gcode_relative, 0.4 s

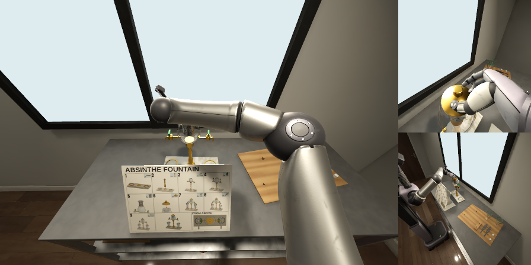R 597 42 381, 65 22 -72, 31 -95 -1, 25, tips 13 13 104, 13 65 105, 5 37 61, -8 34 55. Base. Head 0 41. Camera 136 -1 689, 76 0 -66, 0 -100 0

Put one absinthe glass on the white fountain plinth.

G91 G1 X-22.7 Y-7.6 Z25.1 A0.0 B0.0 C0.0 S25.3
M100 (middle) 0.0 0.2 1.1
